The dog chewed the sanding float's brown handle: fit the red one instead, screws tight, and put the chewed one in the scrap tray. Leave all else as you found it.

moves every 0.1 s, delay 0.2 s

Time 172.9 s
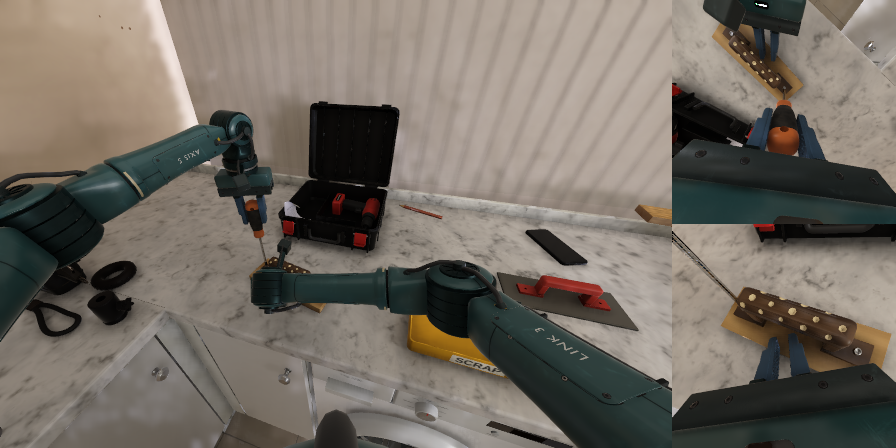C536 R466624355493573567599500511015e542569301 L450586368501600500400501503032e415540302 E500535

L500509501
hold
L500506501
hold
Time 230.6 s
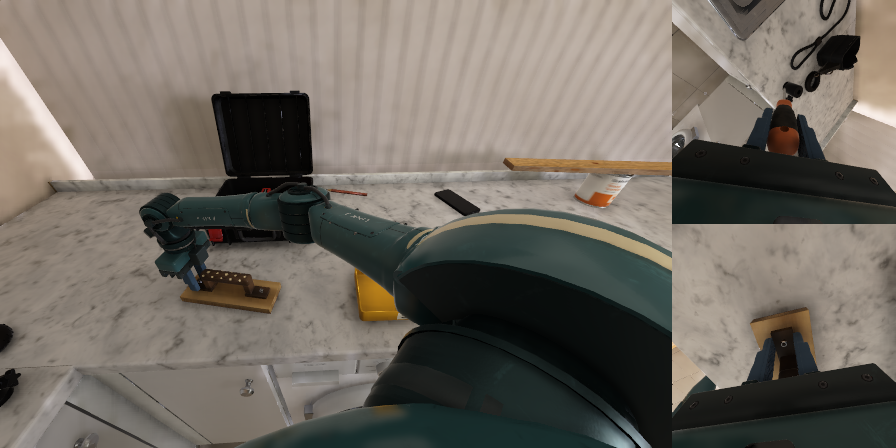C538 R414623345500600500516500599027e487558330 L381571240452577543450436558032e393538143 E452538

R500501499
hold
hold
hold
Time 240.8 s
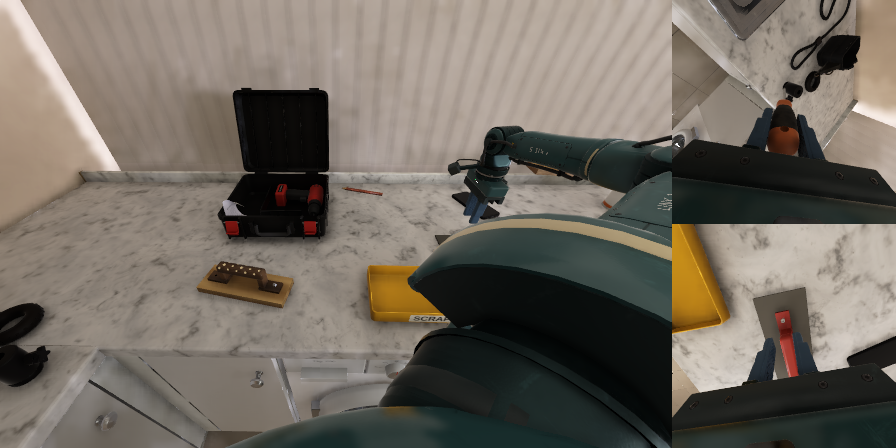C539 R606601376500600500506500600026e609533301 L385571257459577549459436565032e383537159 E460538

hold
hold
hold
hold
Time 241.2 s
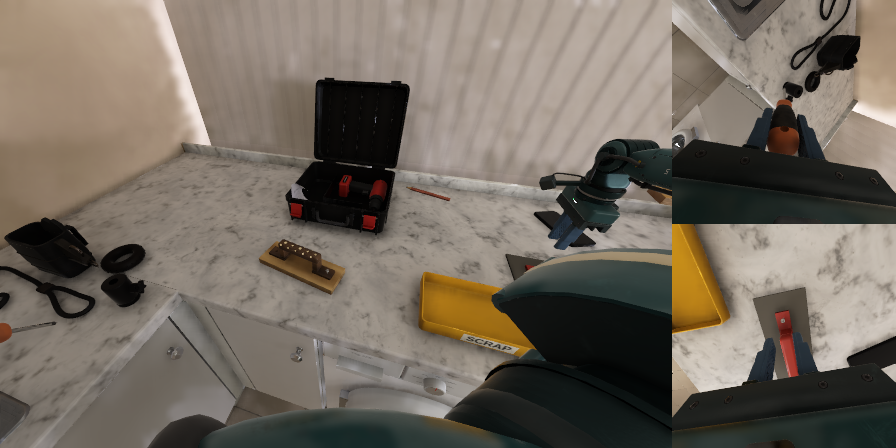C540 R634601352500600500526500597026e623533278 L393570279470577556473436572032e372537184 E472539

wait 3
B498497497
B492491489
B485483480
B478476472
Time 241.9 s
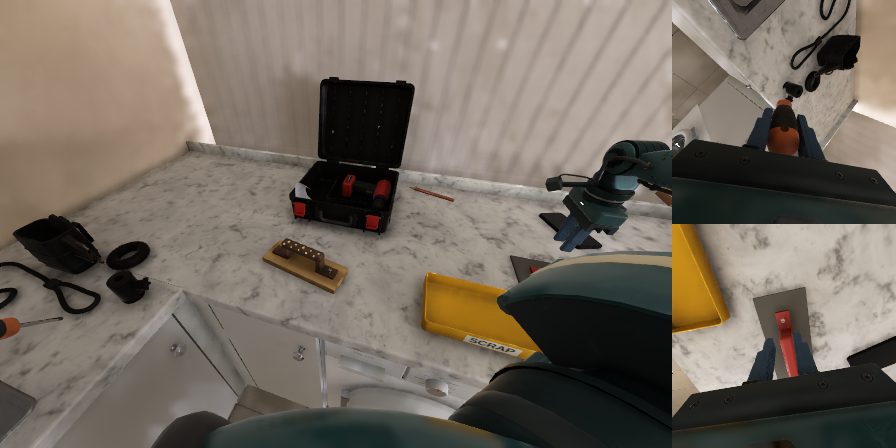C540 R635601351500600500526500597026e623533278 L394570280470577557473436572032e372537185 E472539

B473471466
B472470464
B472470464
B475473467
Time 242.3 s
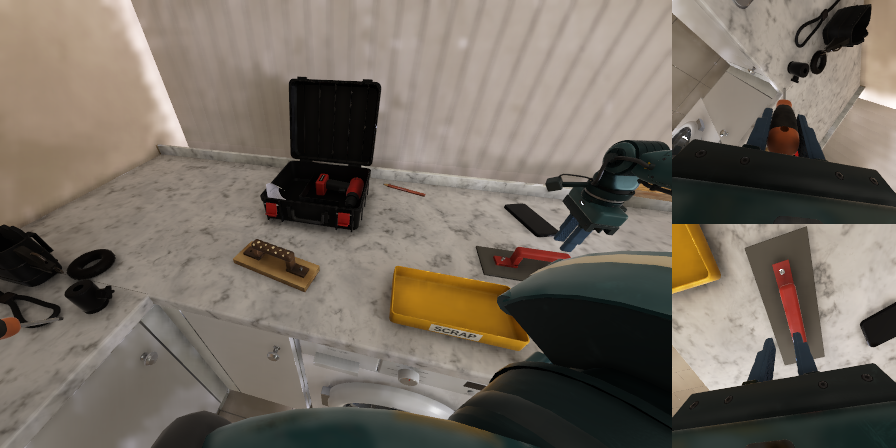C540 R635601351500600500526500596026e626533275 L394570280470577557473436572032e374537186 E472540

B479477473
B485484481
B492492490
hold
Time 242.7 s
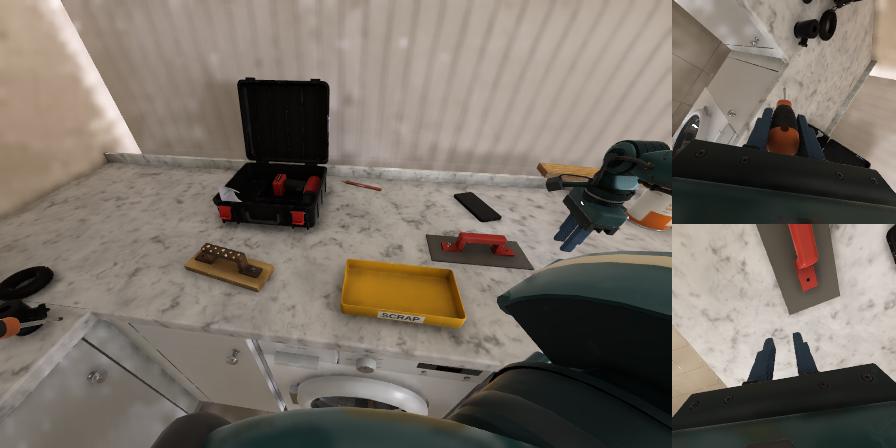C540 R635601351500600500526500596026e623533277 L393570280470577557473436572032e372537185 E472539

hold
hold
hold
hold
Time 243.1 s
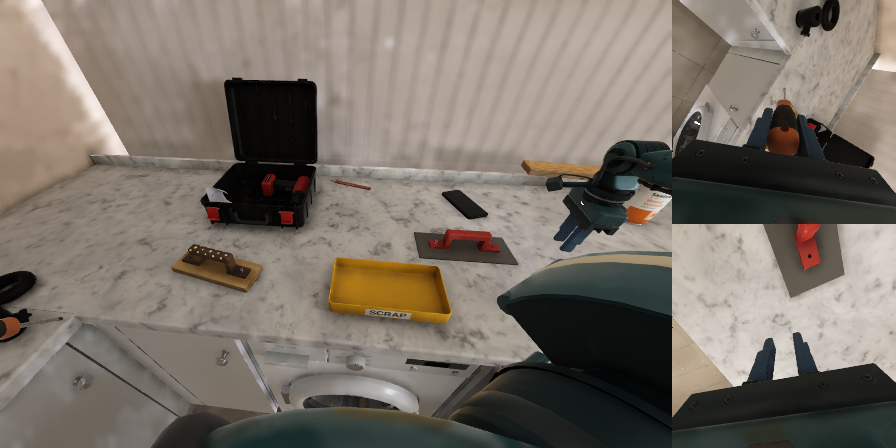C540 R635601351500600500526500597026e623533278 L394570280470577557473436572032e372537185 E472539

hold
hold
R477500500500509500500
R454501499500519500500
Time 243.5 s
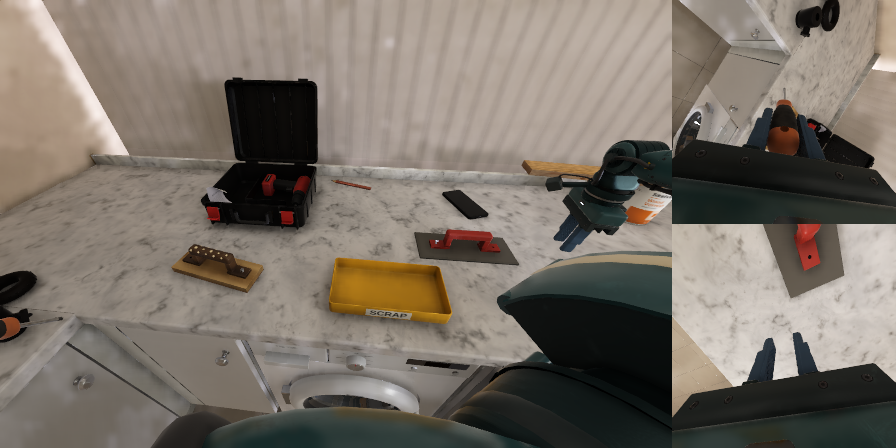C540 R635601351500600500526500597026e623533278 L394570280470577557473436572032e372537185 E472539

R445501498500523500500
R445501498500523501500
R445501499500523501500
R446501499500523501500e498505509
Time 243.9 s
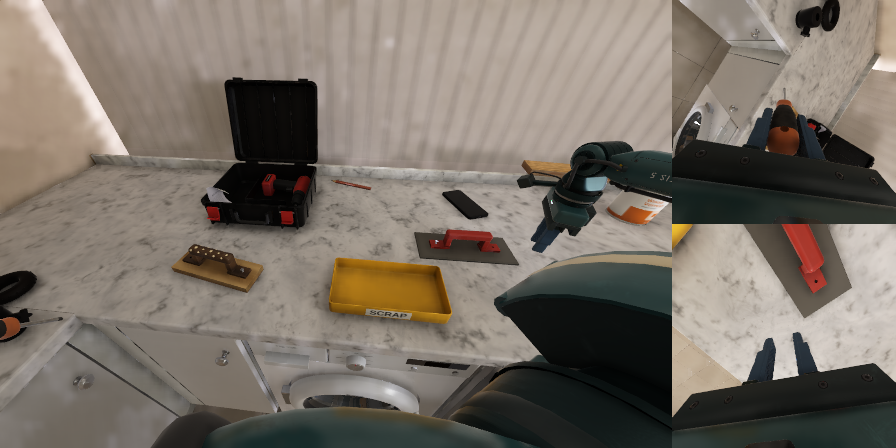C540 R617601351501600500550499586026e623532277 L394570280470577557473436572032e372537185 E472539

R446501499499523501500e497508513
R446501499499523501500
R445501499500523501500
R446501499500523500500
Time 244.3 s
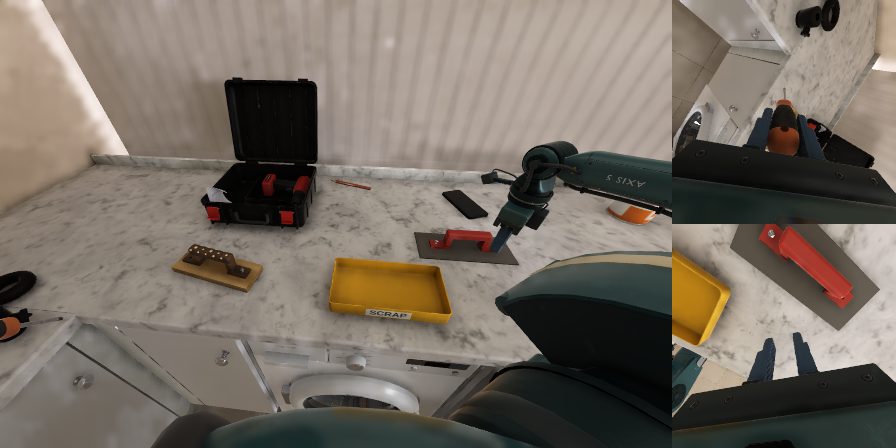C540 R593601351500600500576500565026e622533281 L394570280470577557473436572032e372537185 E472539

R446501499499523501500
R446501499499523501500
R447501499500523501500
R447501499500523500500
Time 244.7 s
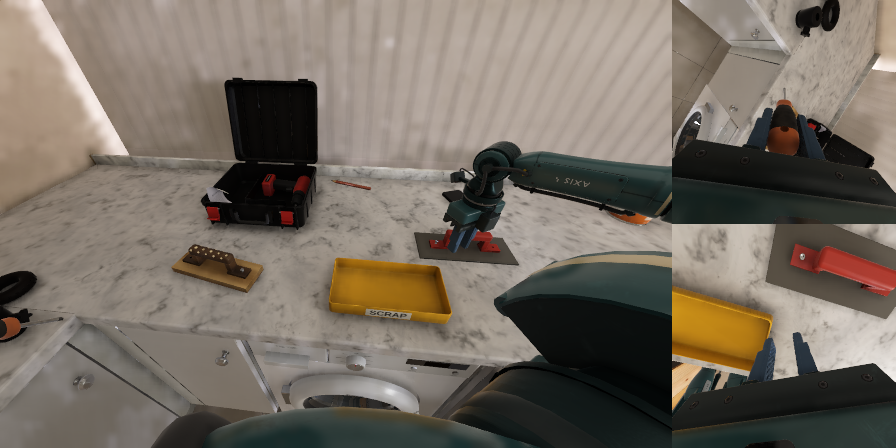C540 R570602350500600500593500536026e618537291 L394570280470577557473436572032e372537185 E472539

R446501499500524500500
R447501499500523500500
R447501499499523501500
R446501499499523501500e465512533
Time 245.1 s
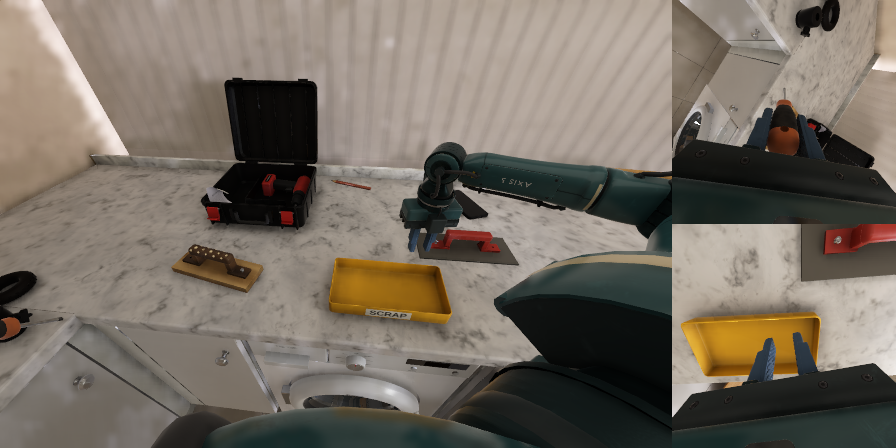C540 R547602350501600500600499502026e609543304 L394570280470577557473436572032e372537185 E472539

R446501500500523501500e463509531
R447501500500523500500e459510529
R447501499500523500500e457510526
R445501499500523501500e453509524
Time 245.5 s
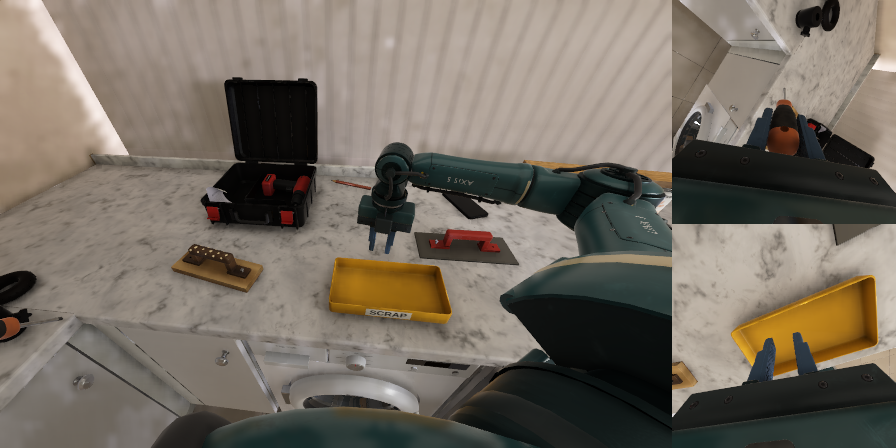C540 R523602349500600500595500469026e595548318 L394570280470577557473436572032e372537185 E472539

R446501500500523501500e454508520
R447501500499523500500e451507517
R447501499499523500500
R446501499500523500500
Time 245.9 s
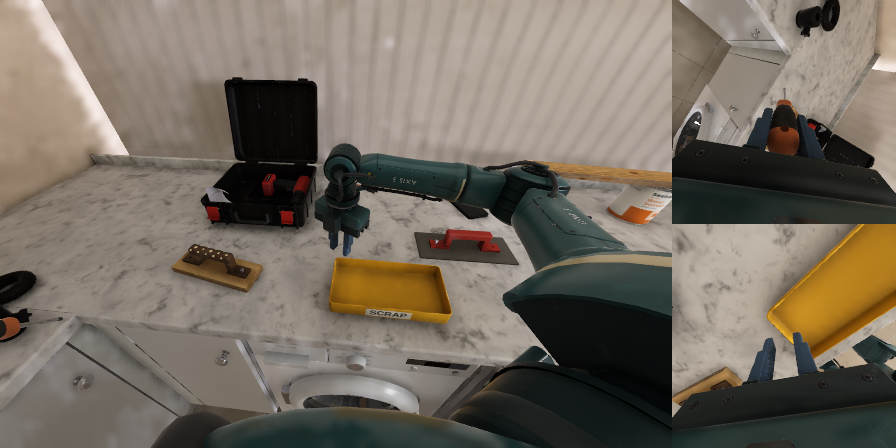C540 R500603349500600500579500439026e575552328 L394570280470577557473436572032e372537185 E472539

R445501500501523501500
R445500500500523501500
R447501500500522501500
R446501500500522500500
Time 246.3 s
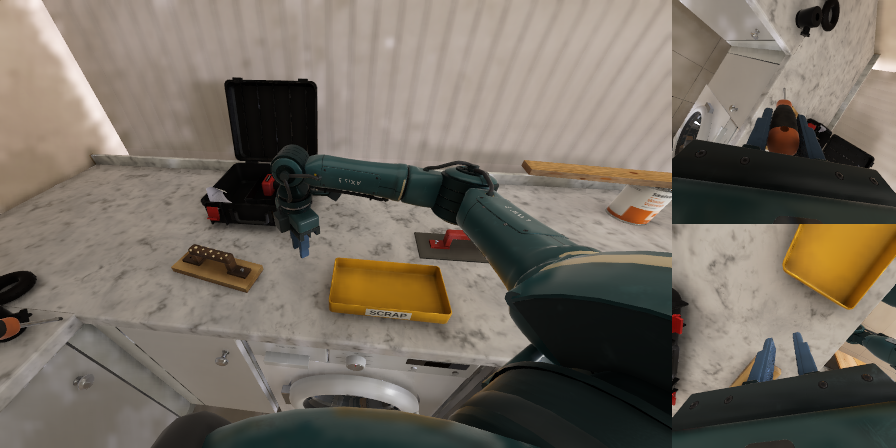C540 R473604349500600499550499413026e547555333 L394570280470577557473436572032e372537185 E472539

R445501500500523500500
R447501500500522501500
R453507500501520501500
R462512501501516501500
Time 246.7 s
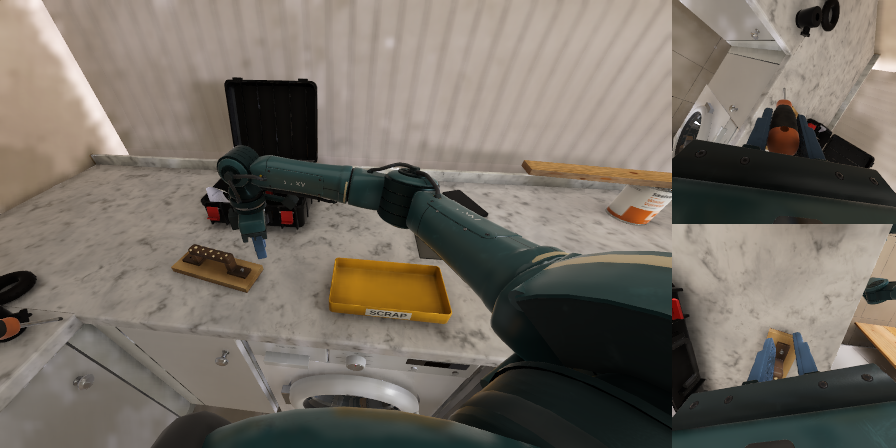C540 R453604348501600499523499403026e529554330 L394570280470577557473436572032e372537185 E472539

R479510501500509500500
R493504501
hold
R501500501501500501500
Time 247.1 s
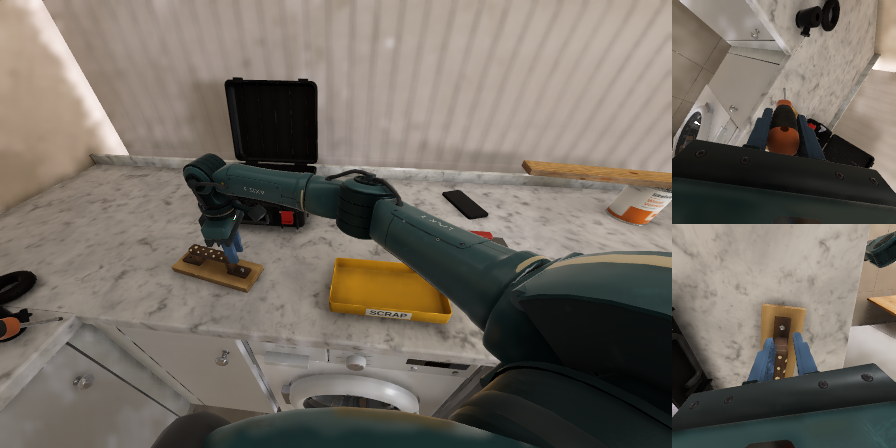C540 R440608348501600499503499400026e511554323 L394570280470577557473436572032e372537185 E472539

hold
hold
hold
hold
hold
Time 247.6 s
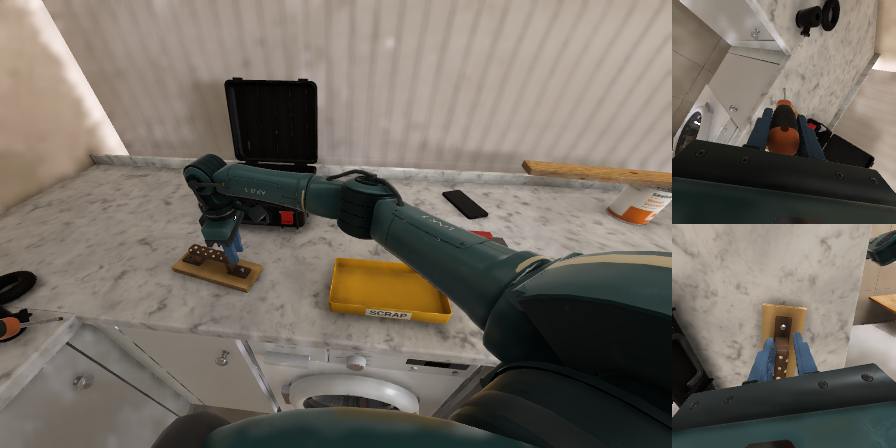C540 R440608348500600500503500400026e511554324 L394570280470577557473436572032e372537185 E472539

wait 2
R500520501500499500500
R499538502500498500500
R499538502
R500525502
R500512500
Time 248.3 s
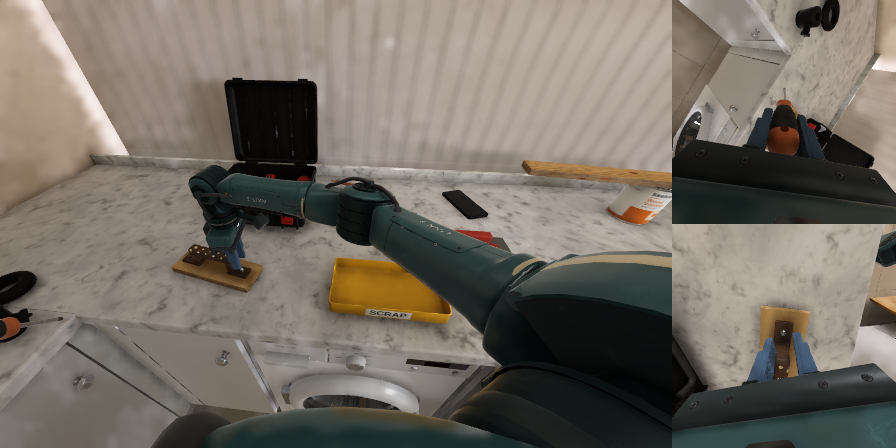C540 R440616348500600500505500400026e510557322 L394570280470577557473436572032e372537185 E472539

hold
hold
R500500500500500500474
hold
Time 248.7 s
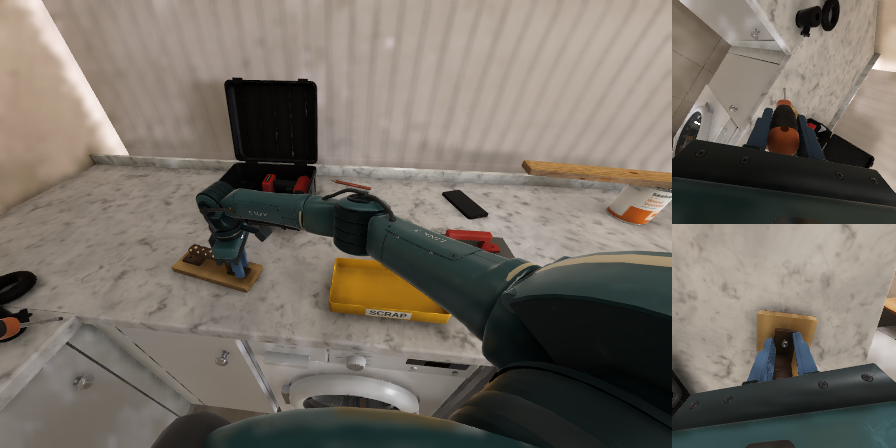C540 R440622349500600500505500400026e510560321 L394570280470577557473436572032e372537185 E472539

hold
hold
hold
hold
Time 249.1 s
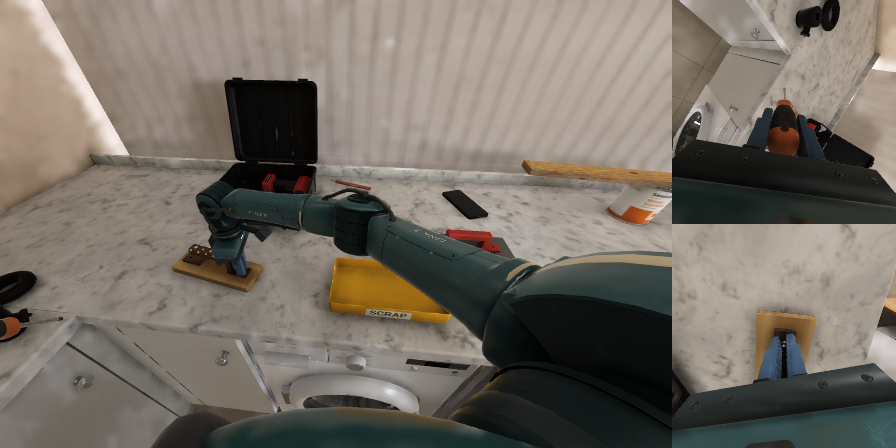C540 R440622349500600500505500400009e510560321 L394570280470577557473436572032e372537185 E472539

R500499500
R500491500
R500483500
R500486500
hold
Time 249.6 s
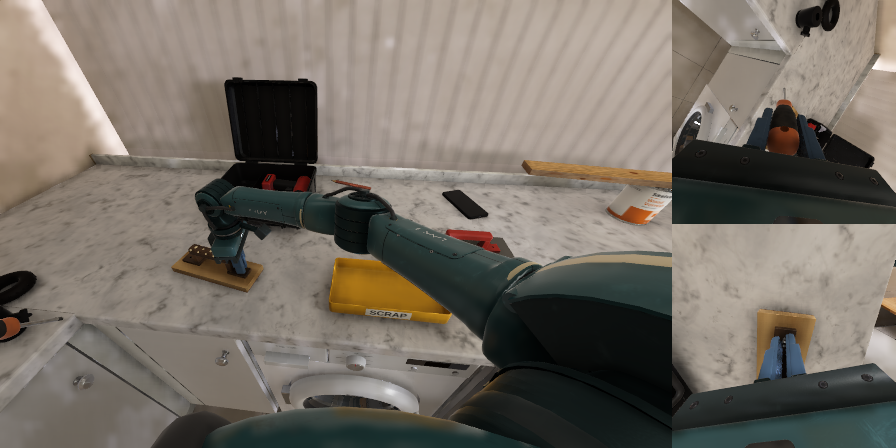C540 R440620349500600500505500400008e510560321 L394570280470577557473436572032e372537185 E472539

hold
hold
hold
R503478500
R508459501
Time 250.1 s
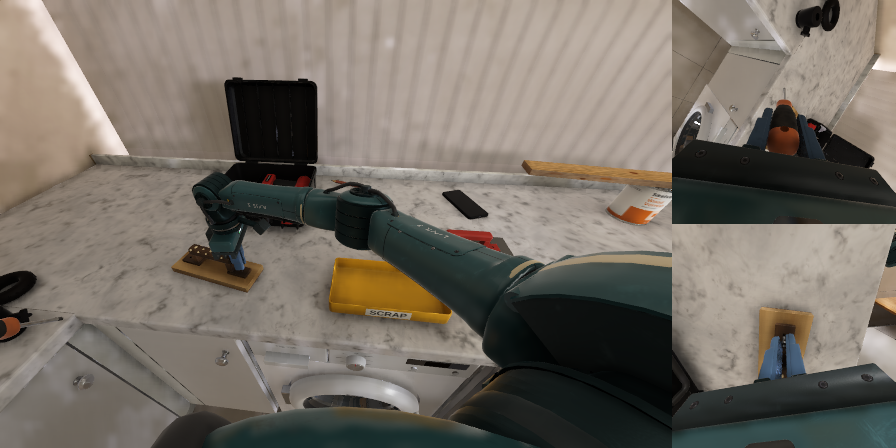C540 R440617349500600500505500400008e510558322 L394570280470577557473436572032e372537185 E472539

R525462504
R542480505
R551492507499501500500
R554498507
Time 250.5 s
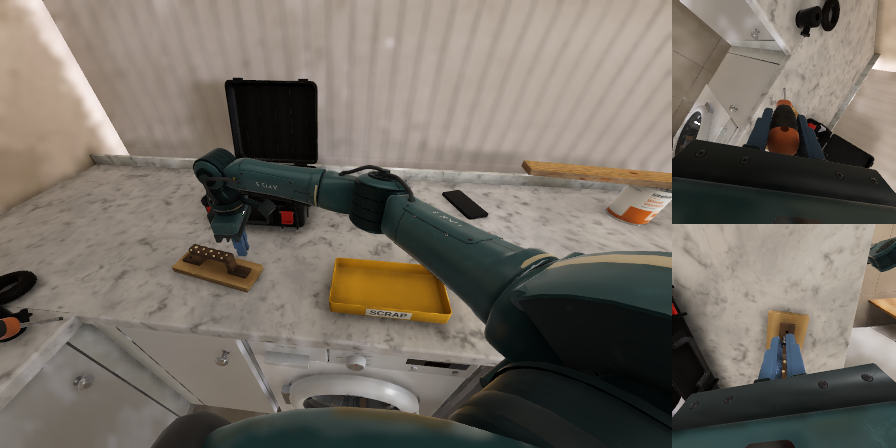C540 R447604350500600501505501400008e517554326 L394570280470577557473436572032e372537185 E472539

R554501507499502499500
R554501507
R554501507500501499500
R554501507500501500500
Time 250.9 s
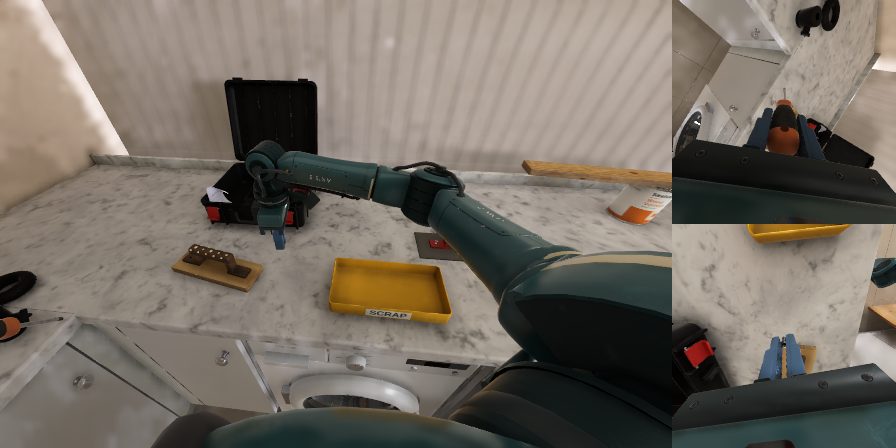C540 R469603353500600500503500400008e539555332 L394570280470577557473436572032e372537185 E472539

R553501506
R553500507500501499500
R553500507500502499500
R554500508
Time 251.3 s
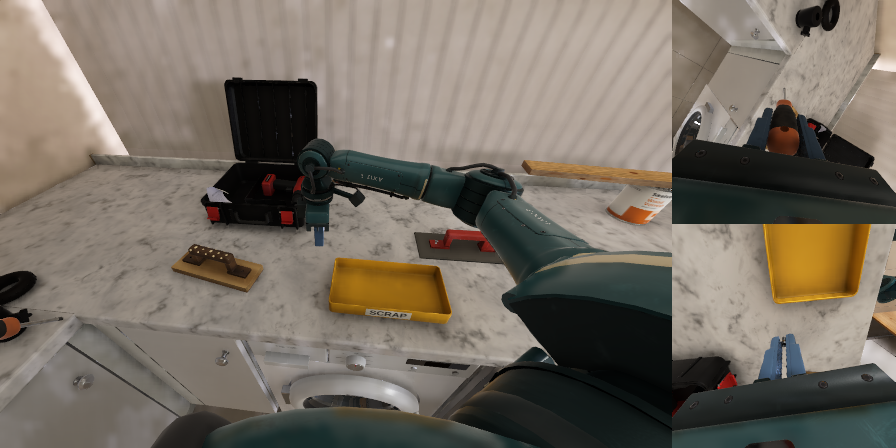C540 R492603356499600500502500400008e561555332 L394570280470577557473436572032e372537185 E472539

R552500507
R553500507500501500500
R553500507500502500500
R553500507
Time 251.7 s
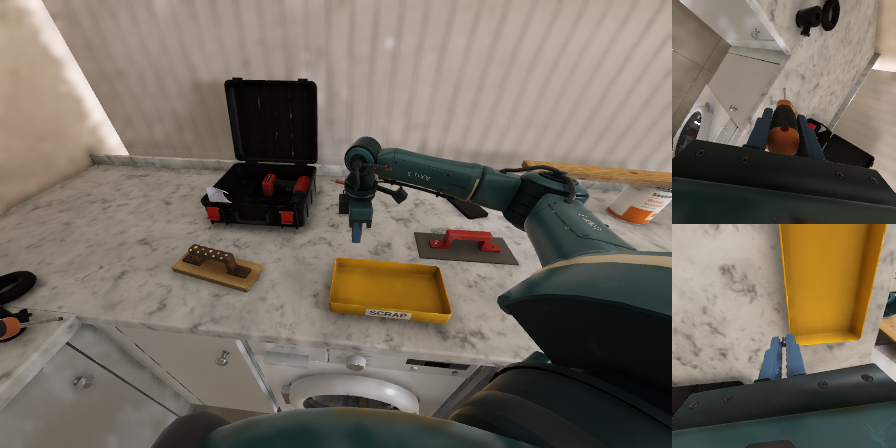C540 R515603359500600500500500400008e580553326 L394570280470577557473436572032e372537185 E472539

R553500508500501499500
R553500508500501499500
R553500508500502499500
R553500508
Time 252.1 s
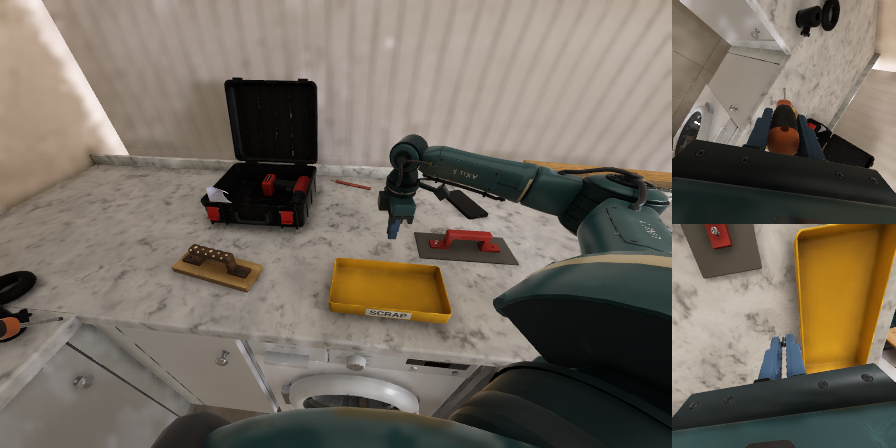C540 R541603363500600500498500400008e599549315 L394570280470577557473436572032e372537185 E472539

R553500508
R553499508500501500500
R554500508500502500500
R553500508
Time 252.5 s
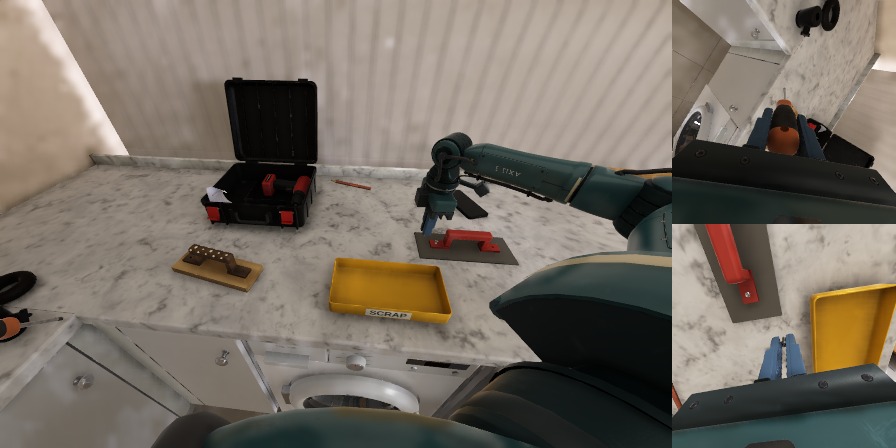C540 R561603366500600500496500400008e607545308 L394570280470577557473436572032e372537185 E472539

R553500508500501499500
R553500508500501499500
R553500508501502499500
R554500507
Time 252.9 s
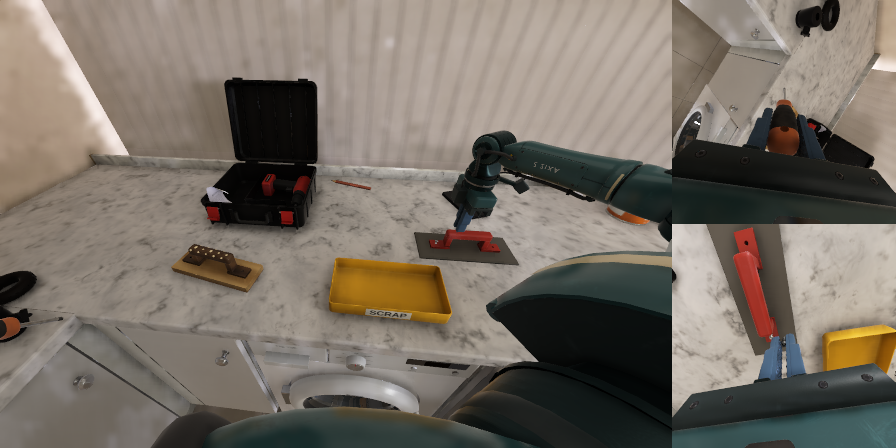C540 R584603370500600500494500400008e612542301 L394570280470577557473436572032e372537185 E472539

R553500507
R551502508500501500500
R540512506
R527521504500501499500
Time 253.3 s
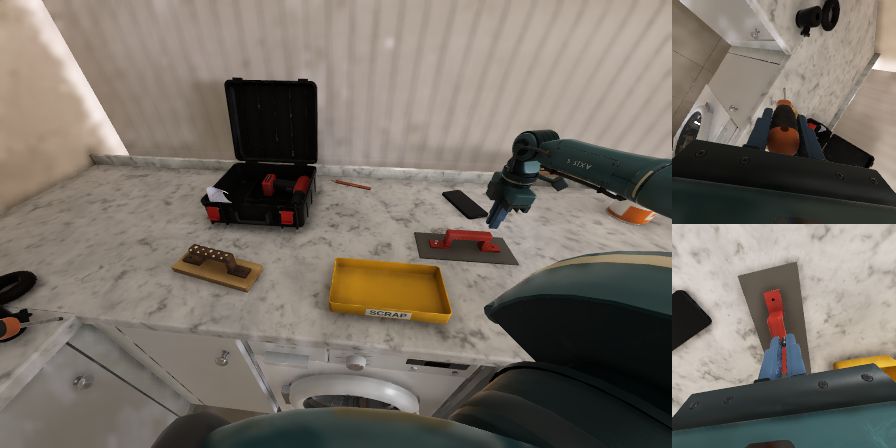C540 R609604373499600500492500400008e614540298 L394570280470577557473436572032e372537185 E472539

R513517502
R504506501
hold
hold
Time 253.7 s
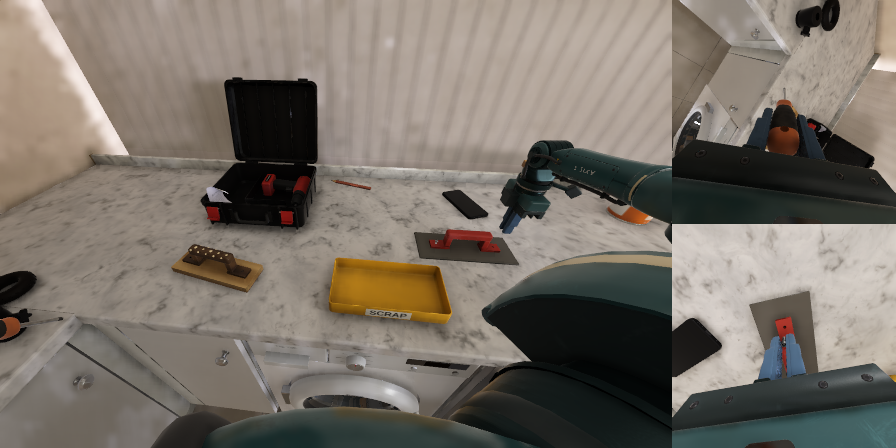C540 R617610374500600500491500400008e613542300 L394570280470577557473436572032e372537185 E472539

hold
hold
R499500500
hold
hold
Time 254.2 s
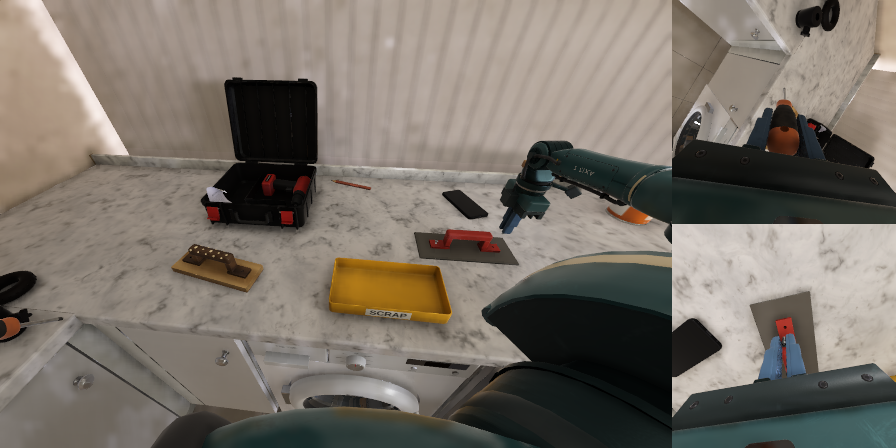C540 R617610374500600500491500400008e613542300 L394570280470577557473436572032e372537185 E472539

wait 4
R497514501
R495527501500499500500
R497531500
R499527500
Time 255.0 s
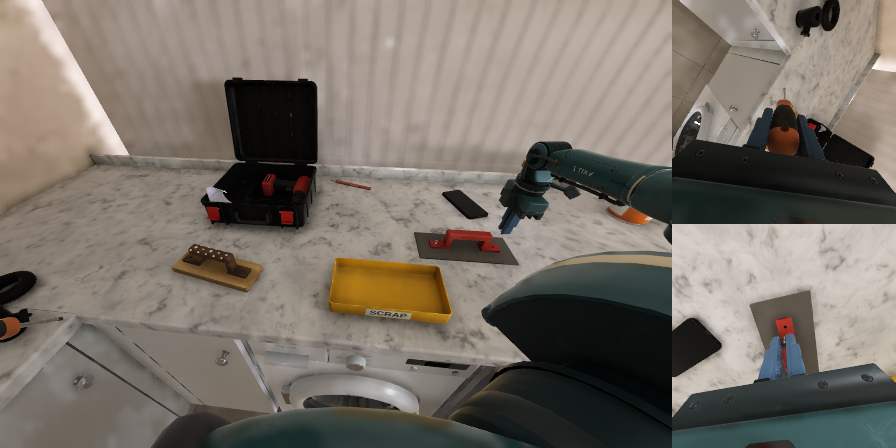C540 R616611374500600500491500400008e613542300 L394570280470577557473436572032e372537185 E472539

R500520500
R500513500
R501509499
R501509499499500500500
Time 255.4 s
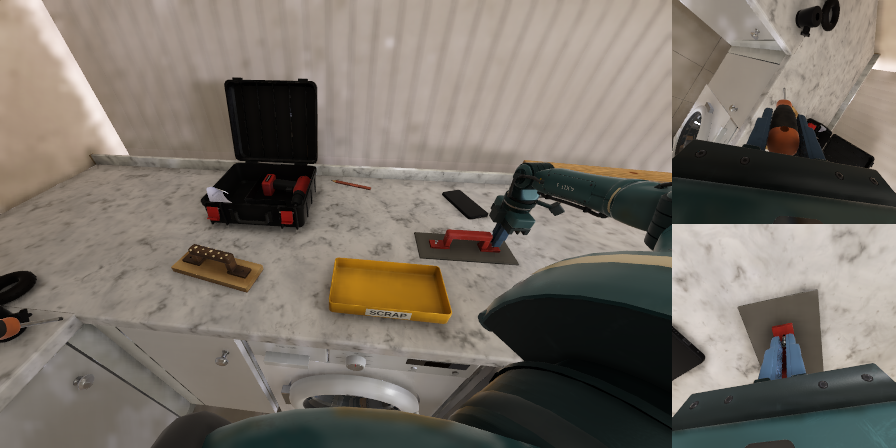C540 R615623375500600501492501400008e611545303 L394570280470577557473436572032e372537185 E472540

hold
R500509500
R500506500
R500492500
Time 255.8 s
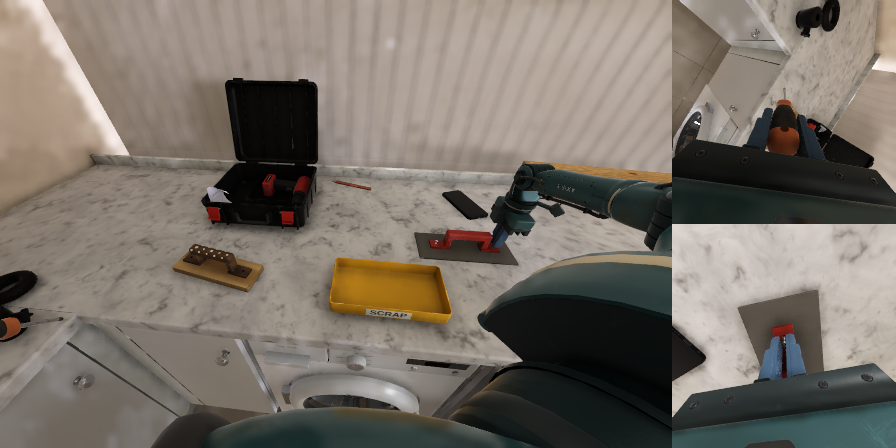C540 R616623375500600501492501400008e611545303 L394570280470577557473436572032e372537185 E472539

R500478500
R500477500
hold
hold
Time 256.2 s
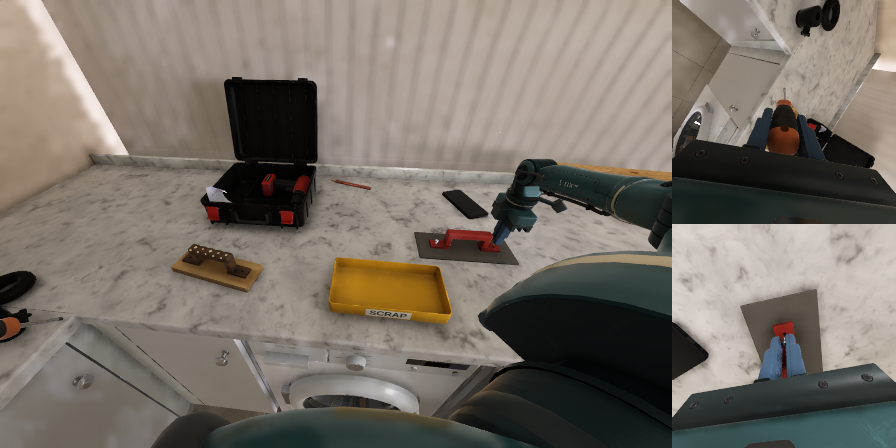C540 R615617374500600500492500400008e612543301 L394570280470577557473436572032e372537185 E472540

hold
hold
hold
hold
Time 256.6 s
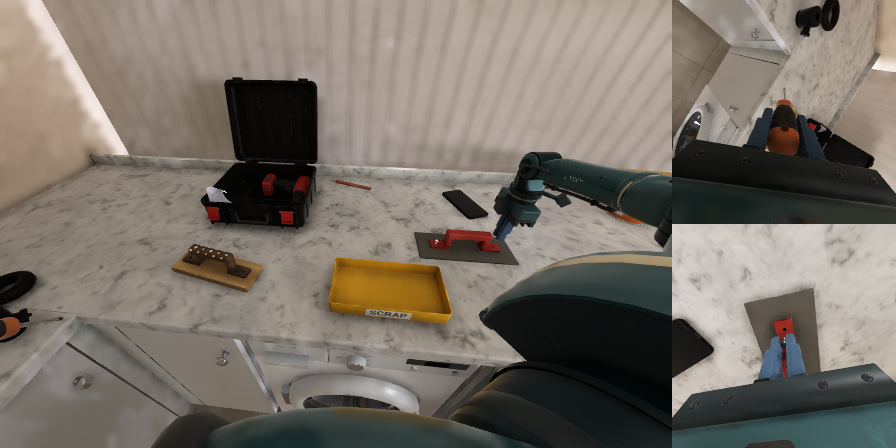C540 R615616374500600500492500400008e612543301 L394570280470577557473436572032e372537185 E472539

hold
hold
R501512499
R501523499
R501522500
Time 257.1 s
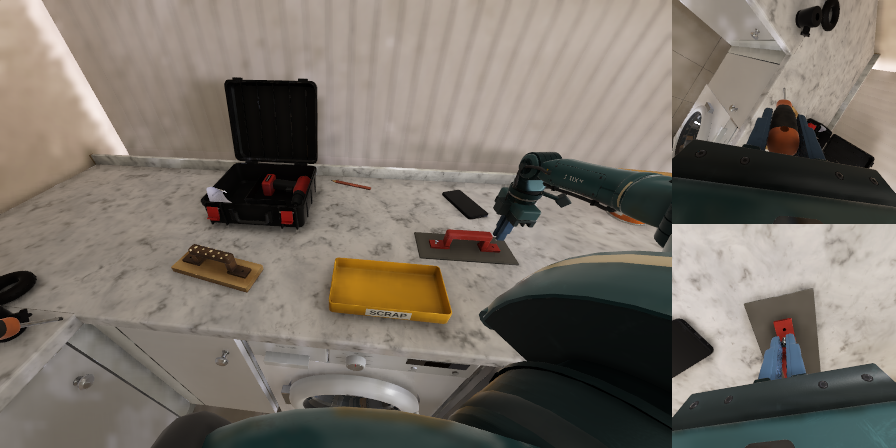C540 R615616374500600500492500400008e612543301 L394570280470577557473436572032e372537185 E472540

R501514500
R500507500
hold
hold
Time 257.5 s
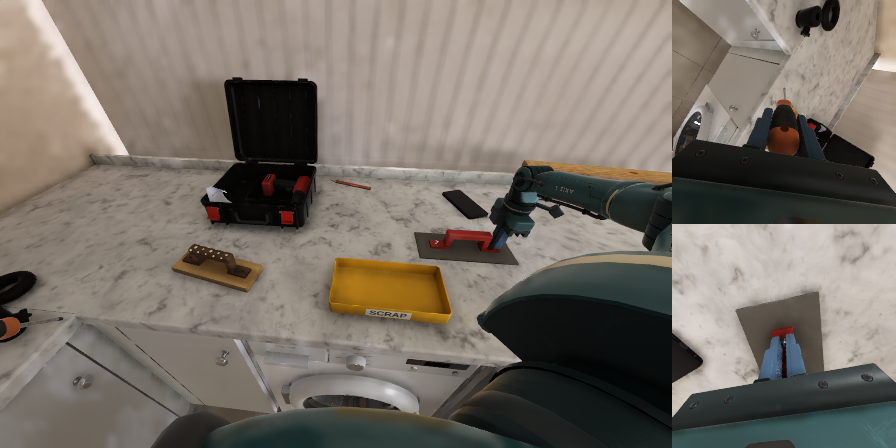C540 R616624374500600500492500400008e611546302 L394570280470577557473436572032e372537185 E472539

hold
R500501500500500500518
hold
hold
hold
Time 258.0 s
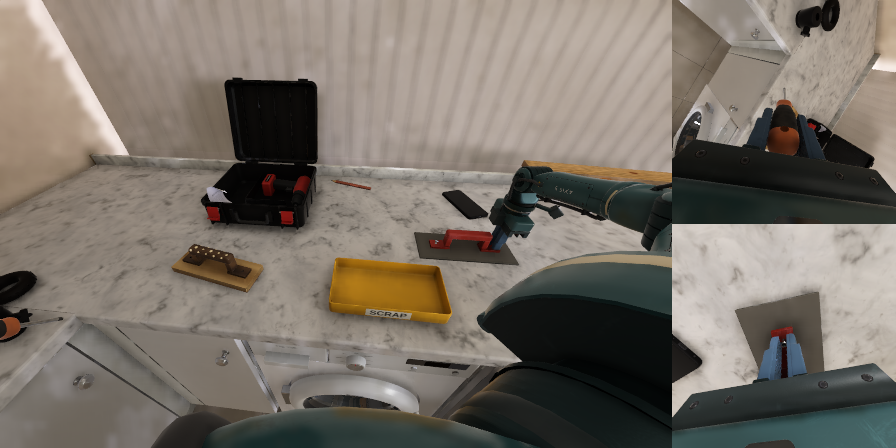C540 R616625374500600500492500400014e611546303 L394570280470577557473436572032e372537185 E472539

hold
hold
hold
hold
